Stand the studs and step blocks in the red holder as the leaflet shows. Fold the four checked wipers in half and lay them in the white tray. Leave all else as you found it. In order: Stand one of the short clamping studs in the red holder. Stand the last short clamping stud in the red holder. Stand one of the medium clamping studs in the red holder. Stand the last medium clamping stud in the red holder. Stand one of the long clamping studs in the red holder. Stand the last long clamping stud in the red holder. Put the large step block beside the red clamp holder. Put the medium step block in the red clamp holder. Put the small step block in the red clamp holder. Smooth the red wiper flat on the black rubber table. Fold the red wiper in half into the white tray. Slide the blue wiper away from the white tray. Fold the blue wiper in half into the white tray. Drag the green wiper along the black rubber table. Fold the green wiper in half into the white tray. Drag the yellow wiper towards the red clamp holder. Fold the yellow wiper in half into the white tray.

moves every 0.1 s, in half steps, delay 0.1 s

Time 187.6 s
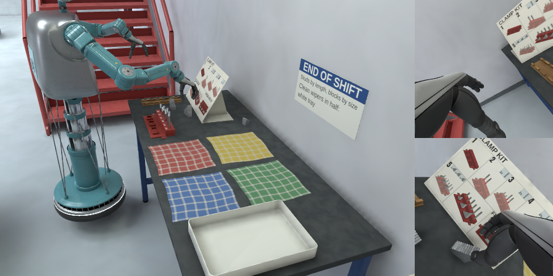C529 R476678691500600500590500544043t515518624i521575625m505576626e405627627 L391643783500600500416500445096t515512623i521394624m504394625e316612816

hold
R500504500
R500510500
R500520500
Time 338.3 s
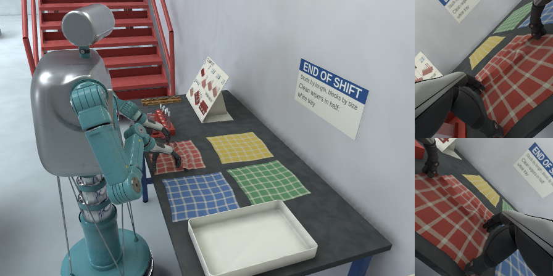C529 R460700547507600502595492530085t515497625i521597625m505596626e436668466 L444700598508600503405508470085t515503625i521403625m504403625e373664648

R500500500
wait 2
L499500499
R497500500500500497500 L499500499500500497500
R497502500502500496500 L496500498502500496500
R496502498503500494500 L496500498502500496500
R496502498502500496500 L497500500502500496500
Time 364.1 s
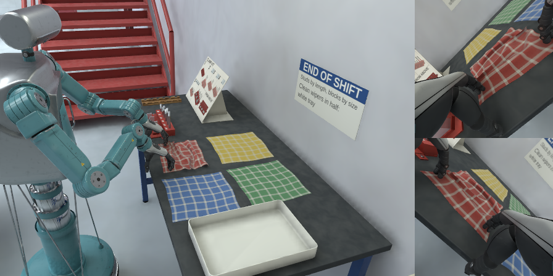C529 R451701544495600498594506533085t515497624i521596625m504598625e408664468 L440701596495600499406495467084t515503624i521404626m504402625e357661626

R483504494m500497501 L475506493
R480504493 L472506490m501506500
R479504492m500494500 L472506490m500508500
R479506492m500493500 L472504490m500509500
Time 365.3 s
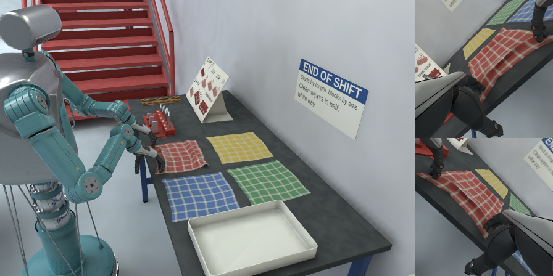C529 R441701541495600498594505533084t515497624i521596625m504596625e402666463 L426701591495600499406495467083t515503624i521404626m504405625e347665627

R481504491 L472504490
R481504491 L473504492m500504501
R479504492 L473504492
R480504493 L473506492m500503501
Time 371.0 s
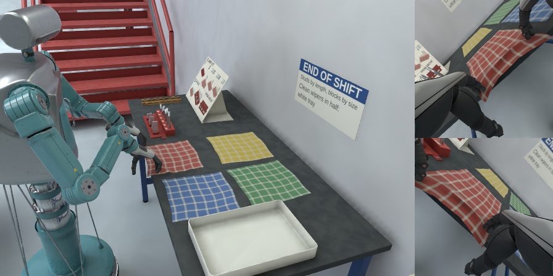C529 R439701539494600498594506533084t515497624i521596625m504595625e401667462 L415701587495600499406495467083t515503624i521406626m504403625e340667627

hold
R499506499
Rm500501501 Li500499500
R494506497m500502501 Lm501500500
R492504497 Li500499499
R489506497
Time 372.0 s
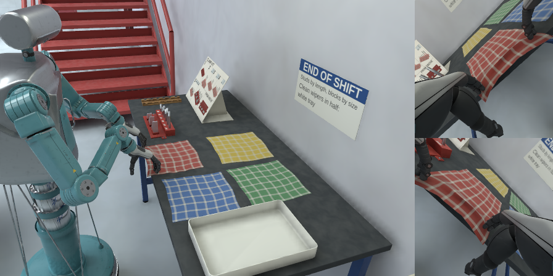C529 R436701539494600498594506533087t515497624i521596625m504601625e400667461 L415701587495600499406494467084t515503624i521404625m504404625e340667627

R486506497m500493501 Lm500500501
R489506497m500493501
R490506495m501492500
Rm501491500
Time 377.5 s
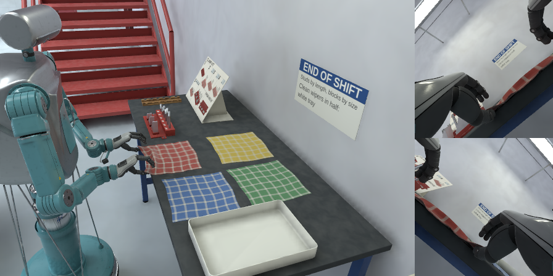C529 R442700541580553527550415518027t515527624i521568625m504569625e383672455 L426700590580553528450585483029t515475624i521431625m504431625e326671621

Rt500499500
hold
Rt500501499i500498499 Lm500499500
Rt501506499i500495499m500499500 L500502500t500496500i500502500m500501500
R499502499t500504500i500496500m500496500 L499502499t500499500i500501500
R497504500m500496500 L497504497t500497500i500504500m500504500
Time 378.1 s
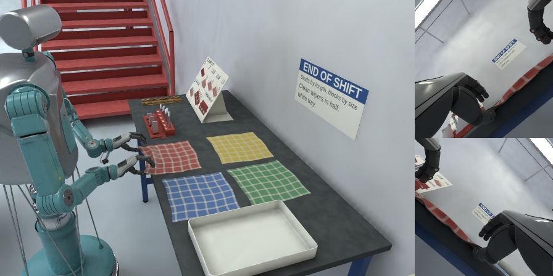C529 R442700541580553527550415518025t515528624i521565625m504569625e383672455 L426700590580553528450585483028t515474624i521431625m504431625e326671621

R497506500t500502500i500497500m500495500 L496504498t500497500i500504500m500504500
R497504500t500499500i500499500m500501500 L497504500m500504500
R499504499t500504499i500497499m500499500 L497504500t500497500i500504500m500504500
R499504499t500500501i501498500m500498500 L496506498t500497500i500504500m500504500
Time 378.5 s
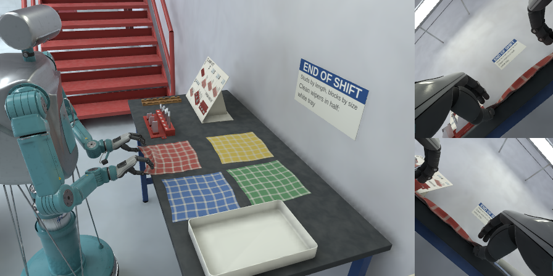C529 R441701541580553527550415518020t515529624i521563625m504565625e383672455 L425701589580553528450585483021t516471624i521435625m505436625e326671621

R497504500t500503500i501496500m500495500 Li500504500m500504500
R496504498t500503500m500495500 L497504500t499497500i500504500m500504500
R496504498t500504500i500496500m500495500 L497504500t499497500i500504500m500504500
R499504499t500504500i500496500m500495500 L496506498t500497500i500504500m500504500
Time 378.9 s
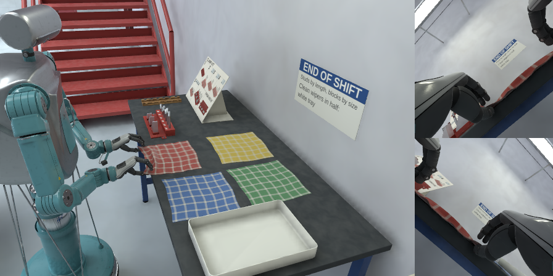C529 R441702541580553527550415518013t515532624i522559625m504560625e382672455 L424702589580553528450585483013t515468624i521440625m505440625e326671621

R499504499i500496500m500495500 Lt500497500i500504500m500504500
R499504501t500504500i500495500m500495500 L499502499t500497500i500505500m500504500
R499502501t500504500i500495500m500495500 Lt500497500i500505500m500504500
Ri500495500m500495500 Lt500496500i500505500m500505500
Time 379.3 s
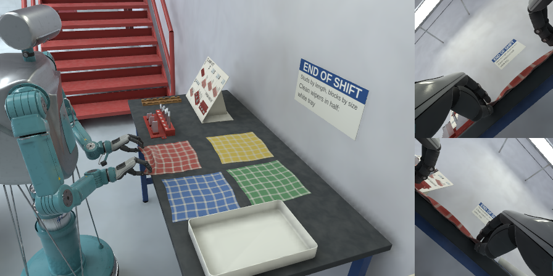C529 R440702541580553527550415518003t516536624i522554625m504554625e382672455 L424702589580553528450585483004t515464624i521445625m505445625e325672620

Rt499504500i500495499m500495500 Li500505500m500505500
Rt500505500i500494499m500495500 Lt500496500i500505499m500505500
Rm500495500 Lt500495500i500505499m500505500
Rt500505498i499496499m500497498 Lt500494500
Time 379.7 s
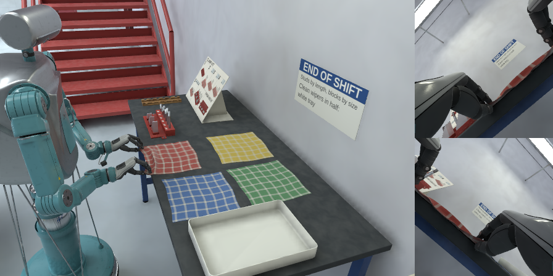C529 R440702541580553527550415518000t515537625i522551626m504551627e382672455 L424702589580553528450585483000t515463625i521449626m505450626e325672620

Rt501513496i498492497m500494497 Lt501494498i499504498m500502498
Rt501519493i498488495m500493496 Lt501486495i499509496m500505497
Rt501520493i498487495m501493497 Lt502481493i498513495m500507496
Lt502480493
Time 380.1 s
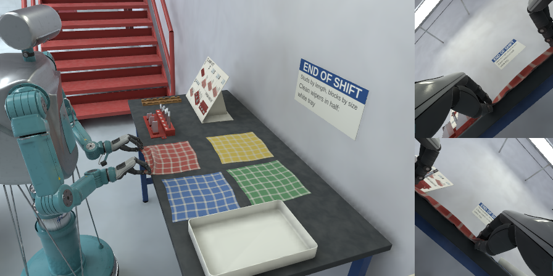C529 R440702541580553527550415518000t516539625i522550626m504548625e382672455 L424702589580553528450585483000t515462625i521450625m504451626e325672620

Rm501494497
Li500512495
hold
hold
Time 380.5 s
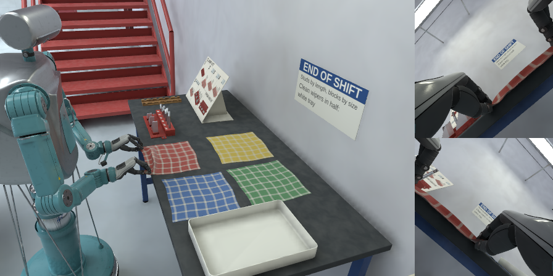C529 R440702541580553527550415518000t516539625i521550625m504548626e382672455 L424702589580553528450585483000t515462625i522452625m503451626e325672620

Lm501507497
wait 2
R500496500 L500498500
R500492500501500501500 L500492500500500503500
R503486500500500503500 L501484501
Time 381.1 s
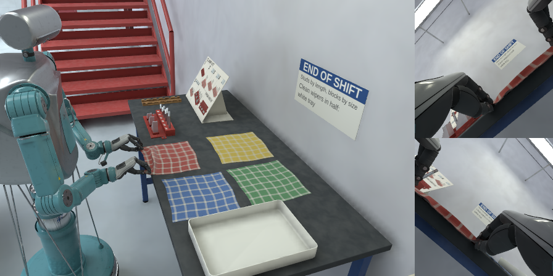C529 R440702541580554527551416518000t516539625i521550625m504548626e382672455 L424702589580553528450585483000t516462625i524452625m504453626e325672620

R504478502498500504500 L503478500498500504500
R507470502497500506500e512494489 L506472500498500507500
R508466503497500508500 L508466503497500508500
R513462505498500510500 L513460505497500508500e506492516
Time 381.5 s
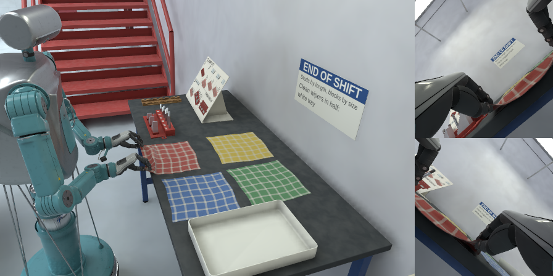C529 R442696541577558527554418519000t516539625i521550626m504548626e384671453 L425696589577557527446582481000t516462625i524452625m504453626e324671623

R517458504497500511500 L517458506497500511500
R521454505495500513500 L521456508495500513500
R524454508494500514500 L524454508495500515500
R525452510495500515500 L524452508495500515500
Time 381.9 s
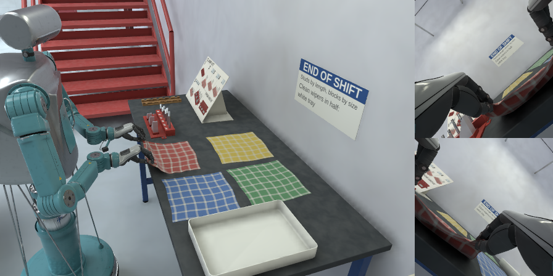C529 R445688542572564525561423521000t516539625i521550626m504548626e385670452 L428688590573564525439577479000t516462625i524452625m504453626e326670625

R522452509497500514500 L524452508495500515500
R521456508495500513500 L521456508495500513500
R518464505497500511500 L518464505497500511500
R513474505497500508500e524494508 L513474502498500507500
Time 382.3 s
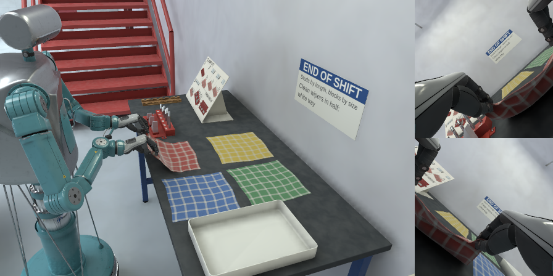C529 R449679544566572523568431524000t516539625i521550626m504548626e390670454 L433679592565572523432569477000t516462625i524452625m504453626e331669626

R508484503 L507484502498500504500
R504492502499500501500 L504492502
L501498501
hold
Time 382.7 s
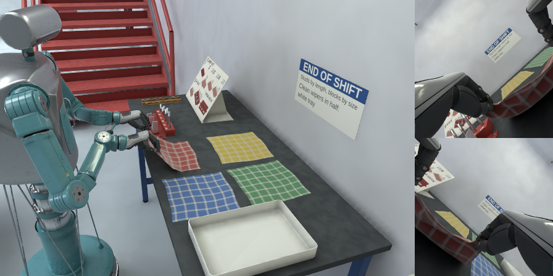C529 R451676545563574522570433525000t516539625i521550626m504548626e393669456 L434676592563574522430567476000t516462625i524452625m504453626e334668627

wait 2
L500500500
hold
Re516492496
Re540480493
Re557470494
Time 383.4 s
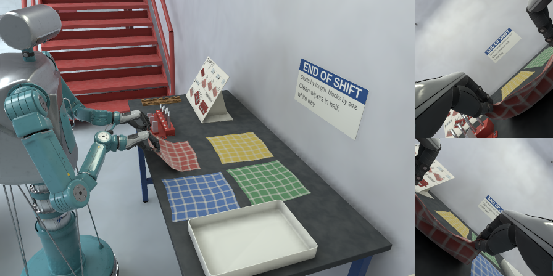C529 R451676545563574522570433525000t516539625i521550626m504548626e395668455 L434676592563574522430567476000t516462625i524452625m504453626e334668627

Re561464496
Re558462498
R500500500500500503500e557460502
Re555460504
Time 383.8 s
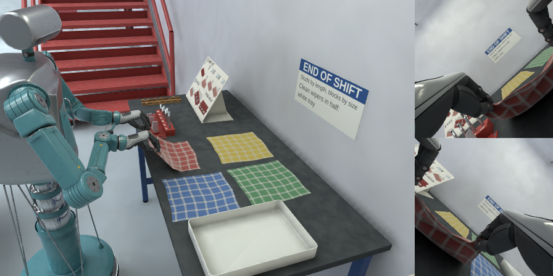C529 R451676545563574522570433524000t516539625i521550626m504548626e406661454 L434676592563574522430567476000t516462625i524452625m504453626e334668627

R503496500e542466505 L501498501499500501500
R507490502500500503500e524480505 L504490502498500504500
R511482503497500506500e515486505 L510480505498500507500
R515472505497500508500e517486506 L517470506497500508500
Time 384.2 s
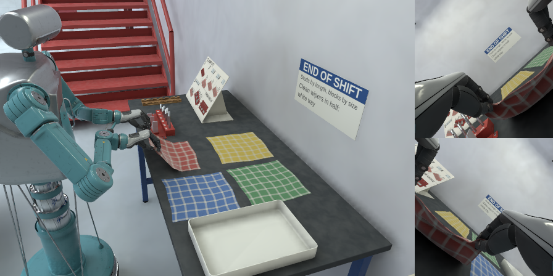C529 R452675545562576521572435525000t516539625i521550626m504548626e416654455 L435674593561576522428565476000t516462625i524452625m504453626e336668627

R524458508497500511500e525480510 L525458510495498510500e545488508
R529448511495500515500e530474515 L531448510495498513500
R535440511494500517500e535468520 L535440511495500515500
R535438511494500517500e537466523 L535438511495502518500
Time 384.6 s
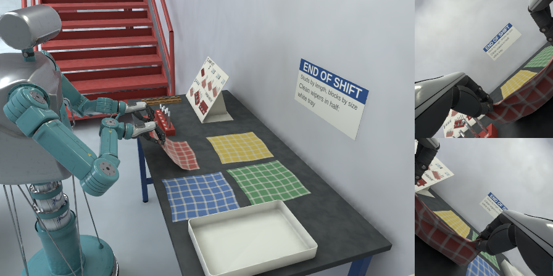C529 R457666546555581519577442527000t516539625i521550626m504548626e420650457 L440666594556581520424559473000t516462625i524452625m504453626e343666628

R529436511495502515500e536464527 L533436513495502518500
R525434512495504515500 L532434514494504517500
R518432511495506515500 L526432514495506515500
R510434507496508517500e534460543 L522432512495508515500
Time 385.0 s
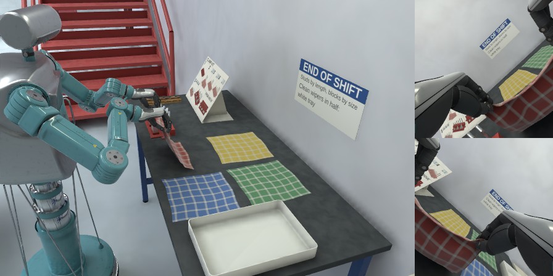C529 R462653549545588515584452527000t516539625i521550626m504548626e427643463 L446653597545588515416548473000t516462625i524452625m504453626e357660628

R501434507495512515500e533454548 L521432514497512514500
R493434507497516514500e527458556 L518434514497514514500
R484442509497518511500e519468559 L514444515498516513500
R477454513498516510500e526440546 L509456516498518510500
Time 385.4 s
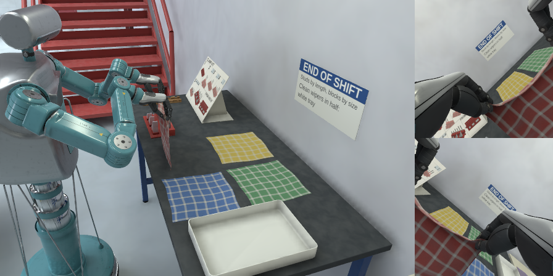C529 R461639550537593509590462520000t516539625i521550626m504548626e434634473 L450639599537592509410538480000t516462625i524452625m504453626e369651630

R471464516500518508500e543372526 L508464517498520507500
R467472514500522506500e540324523 L505470517498522504500
R463480510498526504500e518324535 L502478517500524503500
R457484512500528506500e496350549 L502484520500526503500
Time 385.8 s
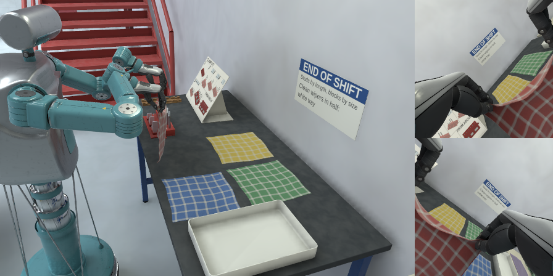C529 R454632553533594502594467505000t516539625i521550626m504548626e441603483 L451631603533594503406533496000t516462625i524452625m504453626e372644635

R455484516501528504500e480376561 L502486517500526503500
R454486518501528504500e470398565 L502486517500526503500e494490514
R454486518501528504500e464418568 L502486514500528503500e496486517
R454486521501528504500e462434565 L502488514501528504500
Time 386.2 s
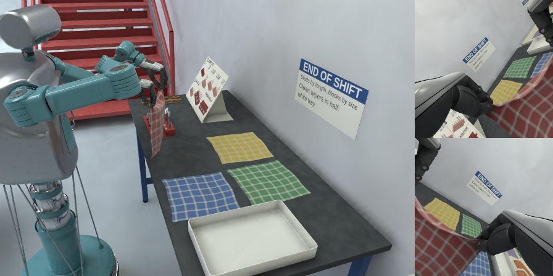C529 R445630556531595497594469488000t516539625i521550626m504548626e437584493 L451629606531595497406531512000t516462625i524452625m504453626e370641638

R454486523500528503500e456440565 L501486513501526504500
R454488523500528503500e455452563 L501486510500526503500
R455486525501526504500e454462559 L501488510500528503500
R456486526501526504500e452466555 L501488510501528501500
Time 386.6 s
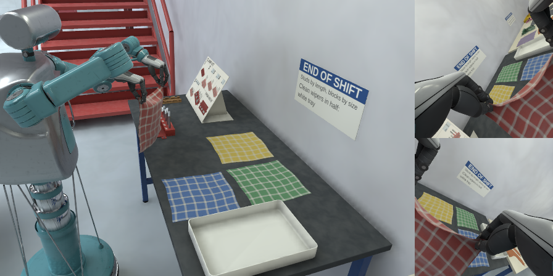C529 R436627560528596491590470469000t516539625i521550626m504548626e429572507 L452626608527596492409529530000t516461625i524452625m504453626e370638641

R456486526501526504500e448470556 L501488507501526501500
R458486528501526504500e448474550 L500488506500526503500
R461488525500524503500e451480545 L498488504500524503500
R469490523500520503500e457484536 L500492503500520503500
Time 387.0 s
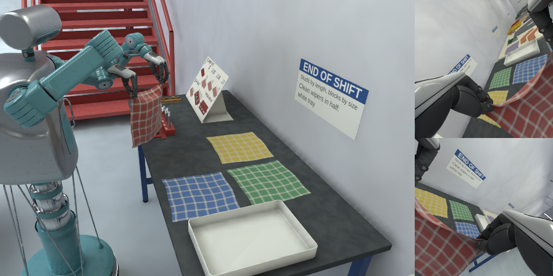C529 R426624566523596487584473452000t516539625i521550626m504548626e418565518 L451624610524596487416527548000t516461625i524452625m504453626e372634643

R475492517500516503500e468490527 L500492503501516501500
R484494512501510501500e478494517 L499496501501510501500
R491496505500506500500e487496509 L500498500501506501500
R497498503
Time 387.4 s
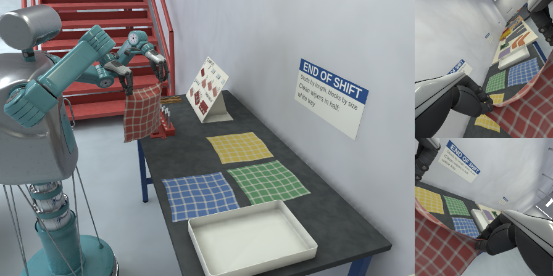C529 R422622569521597485579474444000t516539625i521550626m504548626e411563524 L451622610521597486421526556000t516461625i524452625m504453626e373631643

hold
hold
hold
hold
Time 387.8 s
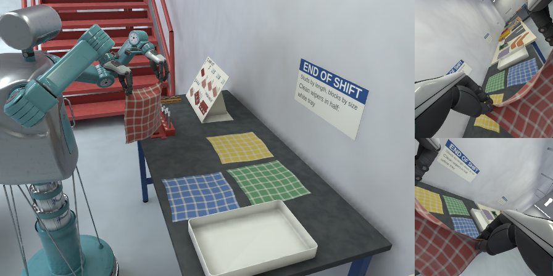C529 R422622569521597484578474443000t516539625i521550626m504548626e410563524 L451622610521597486422525557000t516461625i524452625m504453626e374631642

hold
hold
hold
hold
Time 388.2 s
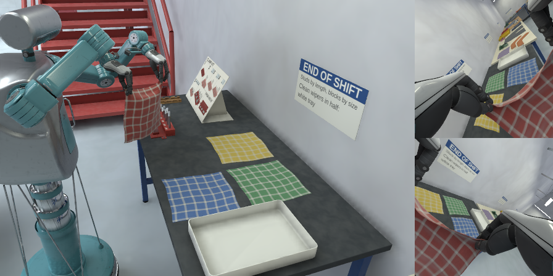C529 R422622569521597485578474443000t516539625i521550626m504548626e410563524 L451622610521597486422525557000t516461625i524452625m504453626e374631642

hold
hold
hold
hold
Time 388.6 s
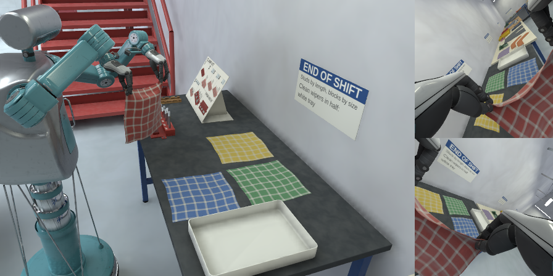C529 R422622569521597485578474443000t516539625i521550626m504548626e410563524 L451622610521597486422525557000t516461625i524452625m504453626e374631642

hold
hold
hold
hold
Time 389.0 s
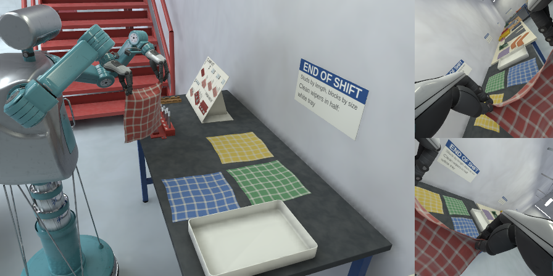C529 R422622569521597485578474443000t516539625i521550626m504548626e410563524 L451622610521597486422525557000t516461625i524452625m504453626e374631642

hold
hold
hold
hold
